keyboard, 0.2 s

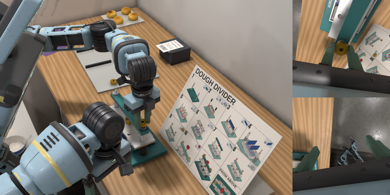R -97 732 592, 0 100 0, -65 0 -76, 110. L -20 803 908, 0 100 0, 78 0 63, 29. Base. Camera 1789, -1 61 79, 100 1 0

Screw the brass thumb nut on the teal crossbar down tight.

L> r1 z10
